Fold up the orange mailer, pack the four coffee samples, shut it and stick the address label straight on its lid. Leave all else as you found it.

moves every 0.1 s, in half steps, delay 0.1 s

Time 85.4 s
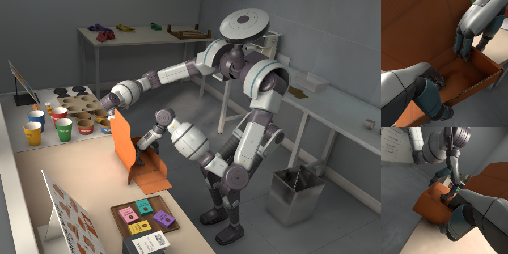C529 R436751636511596476551474418007t523548650i530575653m506575653e459707770 L472750614517598511584480551061t521482654i529400654m506402654e580745582

Rt502515496i500490497m500493498
Rt502516494i500489496m500493497
Rt502517494m500492497
Rt502518493i500488495
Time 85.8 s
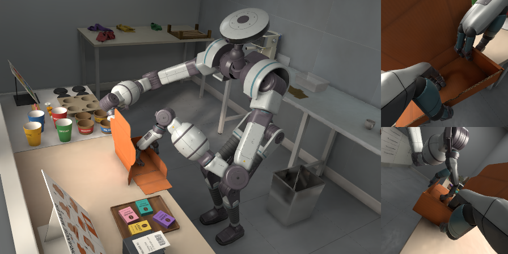C529 R436750636512596474551471419004t523549651i530573653m506573654e460707770 L472750614517598511584480551061t521482654i529400654m506402654e580745582

L505526504502502491500
R501502493500500500500t502513496i500492497m501494497 L505526504501502496500
R502502491504500501500t501509498i500494498m501495498 L505528504496502502500
R502504491507500504500t501506498i499496498m500496498 L506528502491502511500
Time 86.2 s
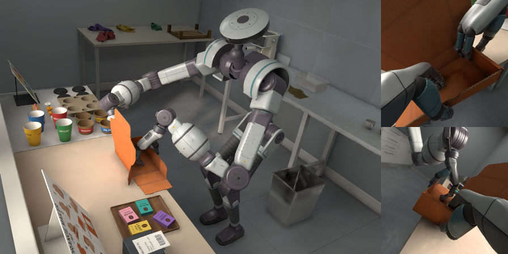C529 R436750636512596474551472419004t523549651i530573652m506573654e460707770 L472750614515598511584481551060t521482654i529401654m506402654e580745582

R504504493509500505500t500505499i499497499m500497498 L509522505488502514500t500502499m500497500e539506491
R504504493509502505500t500503499i500498499m500498499 L513510506490500512500
R504504493510502506500i500499500 L517492511492500512500i501499500m500499500
R504504493509500505500t500502500 L520468517498502512500t500502500i501499500m500499500
